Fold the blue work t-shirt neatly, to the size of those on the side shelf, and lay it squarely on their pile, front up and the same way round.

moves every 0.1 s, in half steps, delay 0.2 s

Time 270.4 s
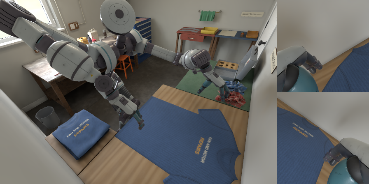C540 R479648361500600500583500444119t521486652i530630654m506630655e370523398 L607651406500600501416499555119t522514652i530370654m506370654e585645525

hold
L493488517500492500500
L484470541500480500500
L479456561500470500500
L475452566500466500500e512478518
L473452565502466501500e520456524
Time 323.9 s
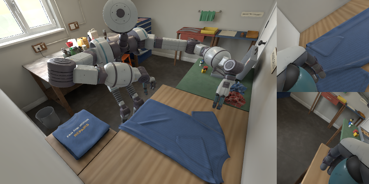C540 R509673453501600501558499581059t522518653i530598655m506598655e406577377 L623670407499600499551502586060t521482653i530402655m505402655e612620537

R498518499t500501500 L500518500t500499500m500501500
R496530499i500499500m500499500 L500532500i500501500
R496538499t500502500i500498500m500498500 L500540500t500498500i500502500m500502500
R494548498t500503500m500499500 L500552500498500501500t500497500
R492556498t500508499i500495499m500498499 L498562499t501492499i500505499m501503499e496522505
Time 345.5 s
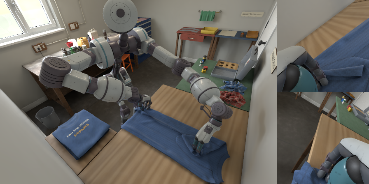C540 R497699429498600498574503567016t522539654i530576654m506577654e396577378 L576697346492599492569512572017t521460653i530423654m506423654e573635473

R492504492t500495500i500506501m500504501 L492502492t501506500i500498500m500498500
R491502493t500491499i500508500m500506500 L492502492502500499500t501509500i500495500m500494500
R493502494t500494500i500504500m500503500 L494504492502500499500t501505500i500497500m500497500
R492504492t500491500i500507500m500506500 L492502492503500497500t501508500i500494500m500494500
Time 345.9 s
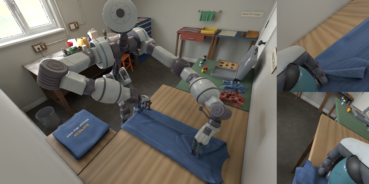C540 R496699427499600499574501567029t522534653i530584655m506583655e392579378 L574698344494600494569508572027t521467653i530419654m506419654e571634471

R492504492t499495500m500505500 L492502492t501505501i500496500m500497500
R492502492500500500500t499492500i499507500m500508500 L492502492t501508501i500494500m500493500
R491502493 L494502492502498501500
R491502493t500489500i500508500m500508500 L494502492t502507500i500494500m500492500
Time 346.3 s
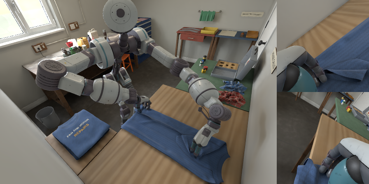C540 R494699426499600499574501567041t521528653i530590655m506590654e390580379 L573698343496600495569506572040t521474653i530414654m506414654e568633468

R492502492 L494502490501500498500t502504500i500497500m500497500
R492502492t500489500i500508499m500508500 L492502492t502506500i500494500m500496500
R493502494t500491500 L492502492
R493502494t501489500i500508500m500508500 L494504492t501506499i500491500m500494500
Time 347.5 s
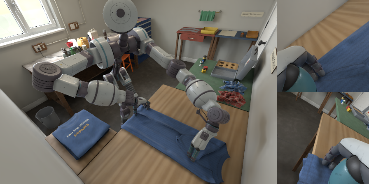C540 R490699422500600499574501567092t522504654i530617654m506617654e382583380 L569698338497600497569504572077t522493653i530396654m506396655e560631462

Rt500502500i500497500m500499500 L494502492t500506500i500493500m500490499
Rt500509501i499491502m500494501 Lt500510500i500491500m500491500
Rt500516501i499487503m500492501 Lt500511499i500490500m500492500
Ri499489501m500492500 L502500501t500511499i500490500m500493500
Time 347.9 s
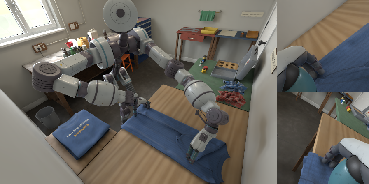C540 R490699422500600499574501567098t522503654i530620654m506621654e381584380 L567698337498600498569503572092t522499653i530388655m506385654e557630459

R500502500t500506499i500494500 Lm500495500
Rt500500499i500497499m500497500 Lt501502500
Ri500497499m500496500 Lt501499501
Lt500498501
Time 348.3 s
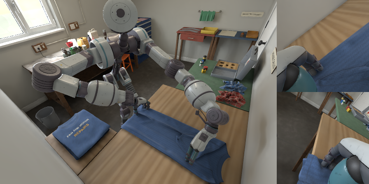C540 R490699422500600499574501567075t522516654i529609655m506613654e381584380 L567698337498600498569503572113t522511652i530377655m506377654e557630460

Ri500497500m500496500 Lt500497501
Rm500497500 Lt500497501
Rt500499500 Lt500497501
R501502498500500500500
R499506498503500497500 L499504498502500499500
R499508498505500497500 L499506498
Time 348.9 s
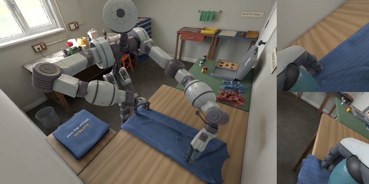C540 R490699422500600499574501567073t522515654i529607655m506609654e382584380 L568698337498600498569503572111t522508653i530376655m506377654e557630460

R499506496t500499500 L499506496501500498500t499498500
R504506495 L503504497497500497500
R507506496m500499501 L507504496495500495500
R510506494501500498500 L509504496495500495500
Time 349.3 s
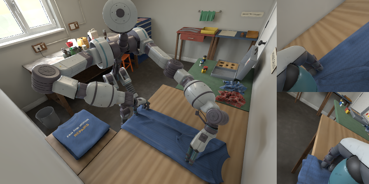C540 R490699422501600501574498567072t522515653i529606655m506608654e380586380 L567698337499600499569501572111t522508653i530376655m506377654e554629458

R511506491t498499500 L508502492493500496500
R511506489 L510502493491500493500
R513506489 L510504493490500493500t498500500
R513506489 L512504493491500493500
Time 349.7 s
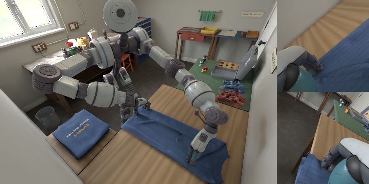C540 R491699421501600501574498567073t524513654i529606655m506607655e381586380 L569698336503600496569501572109t522506654i530376655m506377654e558630460

R513506489 L512504493491500493500e520500516
R513506489 L510502493491502493500t498501500
R513506489 L510504493490502493500
R513506491 L510502493490500493500
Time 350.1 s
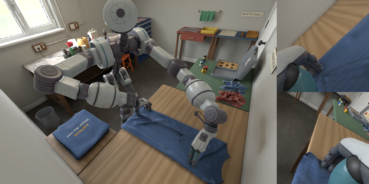C540 R494699419501600501574498567074t523513653i529606655m506607655e382587379 L571698334509599490569501573109t522506654i530376655m506377654e563631464

R515506490 L512504493491500493500t498500500
R515506490 L512504493491500493500
R513506491 L510504494493502496500
R508506492 L507504496495502496500t499501499m500501500
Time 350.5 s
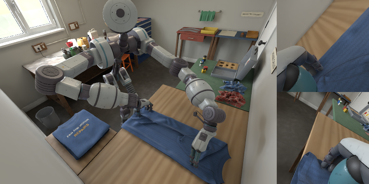C540 R496699418501600501574498567074t523512653i529606655m506607655e384587378 L574698333514598484569502572110t521507654i530376655m506377654e567632467

R506506493 L505502495495500496500t500498501i500503501m500502501
R505506495 L503504497t501494501i500506501m500503500
Lt501492502i500506501m500503500
L502504499t500492502i500505501m500503500
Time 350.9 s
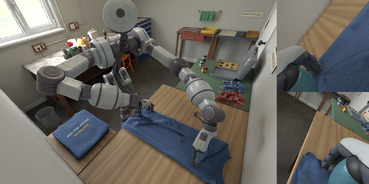C540 R498699416502600501574498567074t523512653i529606655m506607655e386587378 L575698332517596480569503572110t521508653i530377655m506378654e568632468

Li500502500
Lt500498500i499500500
Lt501500500i500498500m500499500
Lt500501500i500498500
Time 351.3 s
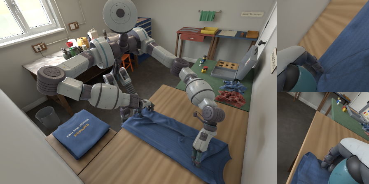C540 R498699416502600501574498567074t523512653i529606655m506607655e386587378 L576698332518596479569503572099t521502655i530384656m506381655e569632468

R501500498t498498500i500502500m500502500 Lt500501500
R501492498i500501500m500501500 Lt500502499i500498499m500499500
R501480498t499496500i500502500m500501500 Lt501500500i500500499
R501470498i500501500 Lt501498500m500501500
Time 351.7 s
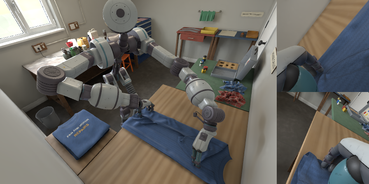C540 R498699416502600501574498567074t522512653i529606655m506607655e386587378 L575698331518596479569503572102t521504655i530382656m506381655e568632468

R495470496500498500500t500498500 Lt500499500
R488476492t500501500i500498500m500498500 Li500499500
R481478486499496502500t500504500i500497500
R474472480499494502500t500501500i500499500e470488510
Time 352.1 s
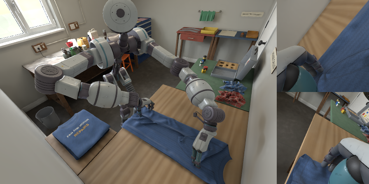C540 R498694416502600501574498568079t521509654i530608655m506608655e383586379 L576698331518596479569503572103t521504654i530382655m506381655e568632468

R467462476499494502500t500502500i500498500m500497500e454490514 Lt500501500
R462456473499492502500t500506500i500495500e450492517 Lm500499500
R457456469498492501500t500500499i500499500e445496520
R455462467499492504500t500502500i500497500m500496500e447502518
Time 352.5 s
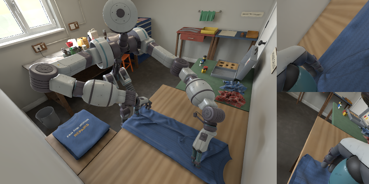C540 R492688412501600501571498570075t522511654i529606655m506606655e376584381 L575698331518596479569503572104t521505654i530381655m506381655e568632468

R456466465499492504500t500503500i500497500m500498500e453504518
R456468463499492502500t500511499i500492499m500497499
R455474460499492502500t500501500i500499500m500498500
R452478457501492502500t500501500i500498500m500495500
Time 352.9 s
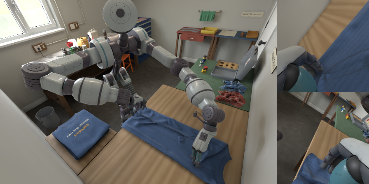C540 R483680406501600500567500574067t522514653i529601655m506602655e365585386 L575698331518596479569503572104t521505654i530381655m506380655e568632468

R450482455502492501500t500501500i500498500m500499500
R452486457502492501500t500510499i500493499m500498499 Lt501501499
R457490461499492502500t500502500i500498500m500498500
R466492467499494502500t500504500i500498500m500497500 Li500499500
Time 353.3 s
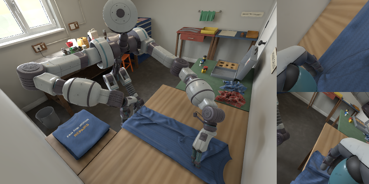C540 R473675398501600500562499578059t522518653i529597654m506598654e354587390 L575698331518596479569503572104t521505654i530381655m506380655e568633468

R474494474499496502500t500497501i500502501
R481496480499496502500 Li500501500m500501500
Li500501500
Rt500499500
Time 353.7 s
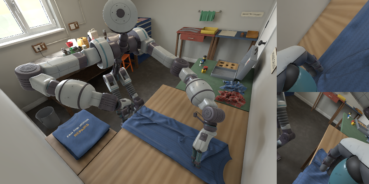C540 R465672391501600501559499581051t522523653i529594654m506596654e349590393 L576698331518596479569503572105t521506653i530380655m506380655e569633468

Lt500499500
hold
L500500500
L500494500t501500500i500499500m500499500
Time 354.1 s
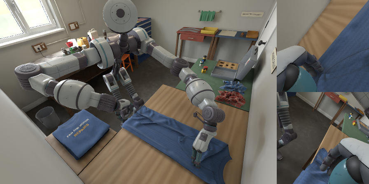C540 R464672390501600501558499582054t521521653i529596655m506596654e348590393 L576698331518596479569503572104t521506653i530381655m506381655e568633468

L500486500t501497500i500501500m500501500
L501472502t501494501i500502500
L500462506t500486502i500508501m500505500
L504464509t501478501i500514501m500508499
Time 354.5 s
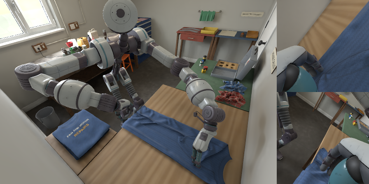C540 R464672390501600501558499582054t521521653i529596655m506596654e349589393 L576697331518596479569503572104t521505653i530380655m506381655e569632469

L506472514501498502500t500500499i500500499m500502500
L515474521503496503500t500505499i500497499m500501500
L519466528505496504500t499507499i500496499m500502500e532476526
L525456538507494504500t500502500i500499500m500501500e539468532
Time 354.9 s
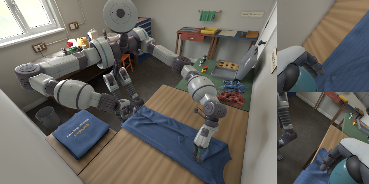C540 R464672390501600501558499582054t521521653i529596655m506596654e349589393 L576690333518596479569503573078t522488654i530391656m506387654e573629472

L527448545507492504500t500494500i500504500m500502500
L528446547507492504500t500500499i500502500m500502500
L528450549509492505500t500497500i500505500m500505500
L525452551507492506500t500497500i500505500m500505500
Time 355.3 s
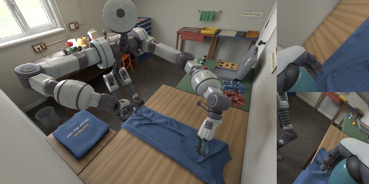C540 R464672390501600501558499582054t521521653i529596655m506596654e349589393 L581682341517597484565501576087t521494654i530387655m506388654e581624478

L522456554505492505500t500495500i500506500m500505500
L523458558505492505500i500505500m500505500e543474556
L523458560503492503500t500497500i500505500m500505500e543470556
L520462562503492503500t500496500i500505500m500505500e540476563
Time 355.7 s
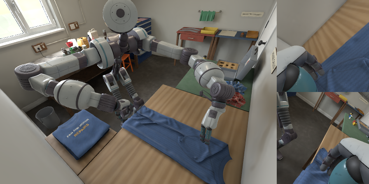C540 R464672390501600501558499582054t521521653i529596655m506596654e348589393 L586672351514598489561500579076t522490653i530393655m506394654e590619488

L517466565501494504500t500496500i500505500m500505500e540484565
L517464565501494504500t500496500i500505500m500505500
L516468567501492504500t500496500i500505500m500505500
L514474560501492504500t500496500i500505500m500505500
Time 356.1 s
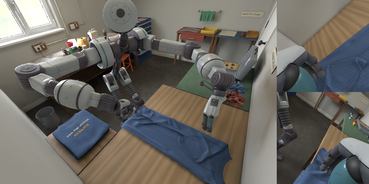C540 R464672390501600501558499582054t521521653i529596655m506596654e348589393 L591664364513599491556500583066t522486653i530400655m506400654e599614501

L511478549t500496500i500504500
L507484535501496502500t500496500m500502500
L504490524t500499500i500502500
L503494513t500493499i500506499m500503499
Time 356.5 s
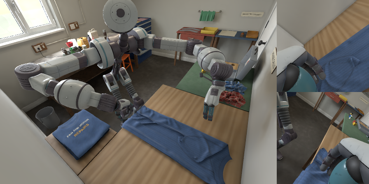C540 R464672390501600501558499582054t521521653i529596655m506596654e349589393 L594658377512599491552501585055t522481653i530406655m506406654e606612514

Lt500499500i501500500m500501500
L500500500500500500500t500497500i500501500m500501500
Lt500501500i500497500m500499500
R498500499 Lm500499500
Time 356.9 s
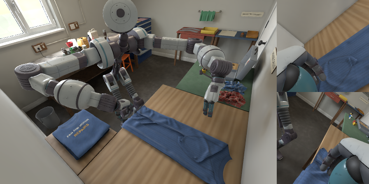C540 R464672390501600501558499582054t521521653i529596655m506596654e349589393 L594656380511599492551501586047t522476653i530410654m506408654e607612517

R496500501 L496500499 B501500501
R489500503500502500500 L490500497500502500500 B503500503
R484500506 L483500493 B504499505
R477502506502504501500 L477502492500502500500e498494493 B506499507
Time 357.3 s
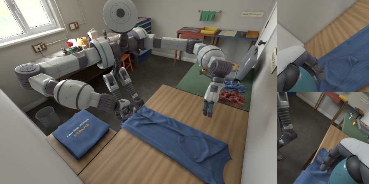C540 R464672390501600500558499582054t521521653i529596655m506596654e348589393 L594656380511599492551501586050t522477653i530407654m506407654e607612517

R471500506502504501500 L469502491500504500500e497496489 B507500509
R464500509500504500500 L463498490500506500500e496498486 B509500511
R461500512500506500500 L460500489500506500500e495498488 B510500513
R456500515500506500500 L456500488500506500500 B511500515
